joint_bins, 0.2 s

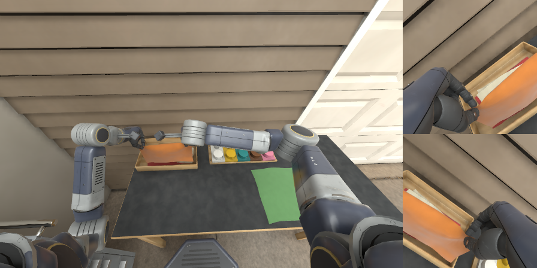R joints 12 78 -85 97 40 -83 80, 503 52 203, 5 9 -99, 99 9 6, 0, tips 14 48 123, 16 61 124, 7 45 63, -10 43 56, -22 42 51. L joints 44 35 -35 107 32 -93 3, 513 252 196, 5 -10 -99, -99 12 -6, 0, tips 15 -38 124, 17 -52 124, 7 -45 62, -10 -43 56, -22 -42 51. Torso joints 609. Base. Camera 114 -2 671, 70 -3 -72, -4 -100 0

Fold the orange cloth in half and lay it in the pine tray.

121 130 127 106 130 142 121 0 128 128 128 128 128 128 128 128 128 128 128 128 128 128 128 125 139 125 106 130 142 127 0 128 128 128 128 128 128 128 128 128 128 128 128 128 128 128 129 128 128 128
